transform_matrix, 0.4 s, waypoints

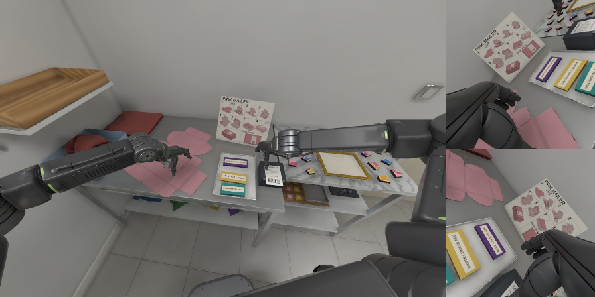R 504 -264 1046, 0 0 -100, 100 0 0, 81, tips 13 -10 103, 18 89 104, 3 90 105, -11 90 102, -24 88 86. L 546 67 1041, -3 -5 -100, -76 65 -1, 81, tips 13 10 103, 18 -89 104, 3 -90 105, -11 -90 102, -24 -88 86. Base. Camera 134 -18 1521, 69 -15 -71, -21 -98 0
right matrix: 0.000 1.000 -0.002 0.504 1.000 0.000 0.001 -0.264 0.001 -0.002 -1.000 1.046; gripper: 0.081; thumb: 0.013 -0.010 0.103; index: 0.018 0.089 0.104; middle: 0.003 0.090 0.105; ring: -0.011 0.090 0.102; little: -0.024 0.088 0.086
left matrix: -0.650 -0.759 -0.029 0.546 -0.758 0.651 -0.046 0.067 0.054 -0.008 -0.999 1.041; gripper: 0.081; thumb: 0.013 0.010 0.103; index: 0.018 -0.089 0.104; middle: 0.003 -0.090 0.105; ring: -0.011 -0.090 0.102; little: -0.024 -0.088 0.086
base: 0.000 0.000 0.000

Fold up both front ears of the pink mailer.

right matrix: -0.001 1.000 -0.003 0.504 1.000 0.001 0.001 -0.264 0.001 -0.003 -1.000 1.046
left matrix: -0.806 -0.566 0.175 0.595 -0.591 0.788 -0.175 0.103 -0.039 -0.244 -0.969 0.986
